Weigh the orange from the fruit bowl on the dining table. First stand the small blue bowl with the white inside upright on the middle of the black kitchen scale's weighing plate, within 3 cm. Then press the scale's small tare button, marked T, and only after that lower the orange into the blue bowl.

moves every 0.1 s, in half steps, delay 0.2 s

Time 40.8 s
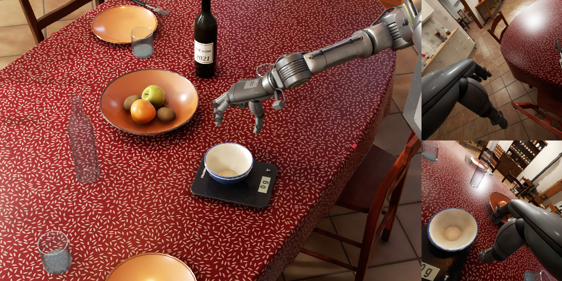C544 R520834611490599503404489528091t518502648i528611650m508610649r488548578l475547571e630770636 L489805385500600500597500525114t518513647i525376648m505376649r485375645l467377622e590787394

R393492562506512512500i500499500m500499500
R393492562506512512500t500499500i500497500
R393492562506512512500
R393492562506510512500
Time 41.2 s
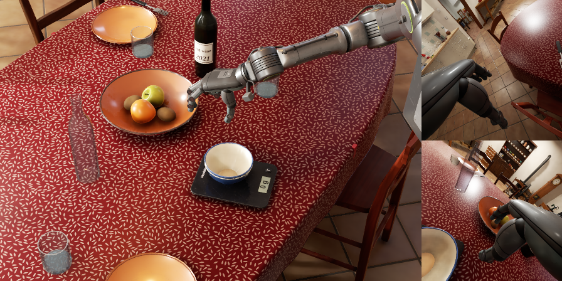C544 R501833622484599506407483533088t518504648i528611649m508609649r488548578l475547571e615770637 L489804385500600500597500525114t518513647i525376648m505376649r485375645l467377622e591788394

R393492562506510512500
R393492562506510512500
R393490562506510512500
R396498559506510512500
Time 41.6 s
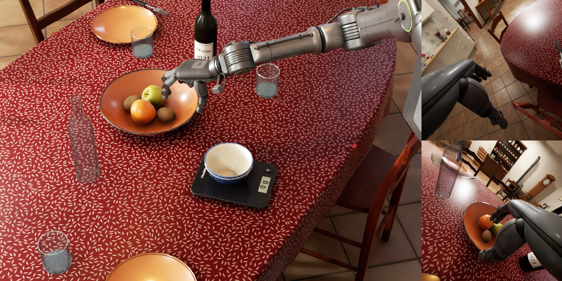C544 R481832633479597509410477538087t518503648i528608649m508608649r488548578l475547571e600772635 L489805385500600500597500525114t518513647i525376648m505376649r485375645l467377622e591788394

R410518552504510511500
R431538538505508509500
R461548521
R485542508
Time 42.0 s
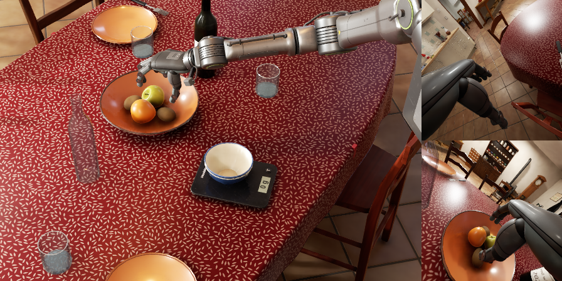C544 R462832644474596513414471543087t518503648i528608649m508608649r488548578l475547571e584772629 L489805385500600500597500525114t518513647i525376648m505376649r485375645l467377622e591788394

R500526500
hold
hold
hold
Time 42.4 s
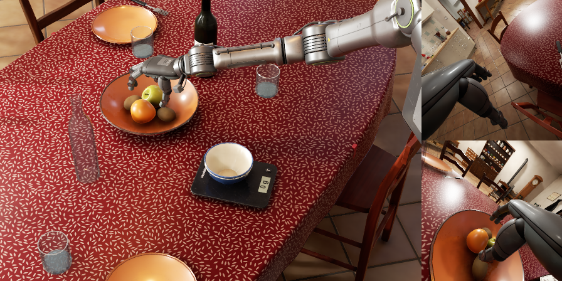C544 R457840647473595514416469544087t518503648i528608649m508608649r488548578l475547571e578775623 L489805385500600500597500525114t518513647i525376648m505376649r485375645l467377622e591788394

hold
hold
hold
R504496497
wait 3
R497516501
